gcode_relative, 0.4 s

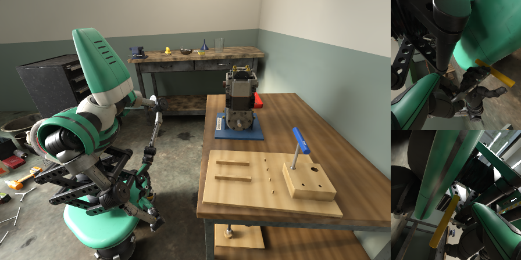R 271 29 315, -4 100 -7, -97 -2 26, 42, tips 15 11 124, 21 67 125, 4 68 125, -13 68 122, -27 65 108. L 288 -7 408, 49 -64 -59, 85 51 16, 11, tips 21 -38 125, 22 -66 128, 2 -61 122, -9 -41 57, -21 -41 52. Base. Camera 695 -733 1242, -11 85 -51, 99 10 -6

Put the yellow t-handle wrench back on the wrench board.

T1 G91 G1 X1.0 Y9.5 Z-1.3 A0.0 B0.0 C0.0 S41.8
T1 M100 (little) -0.3 0.9 0.7
T2 G91 G1 X0.0 Y0.0 Z0.0 A0.0 B0.0 C0.0 S0.0
